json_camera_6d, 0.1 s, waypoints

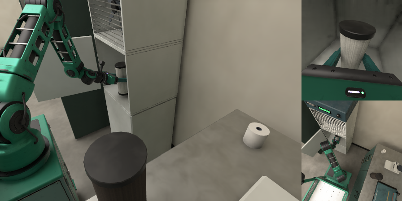R -175 -154 1185, 64 -8 76, 73 39 -57, 76. Camera 1319, 0 -82 -57
{"arm": {"position": [-0.175, -0.154, 1.185], "rotation": [0.256, -0.916, -0.309, 0.725, 0.393, -0.565], "gripper": 0.076}}

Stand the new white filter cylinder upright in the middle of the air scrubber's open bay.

{"arm": {"position": [-0.138, -0.172, 1.211], "rotation": [0.263, -0.912, -0.315, 0.718, 0.403, -0.567], "gripper": 0.069}}
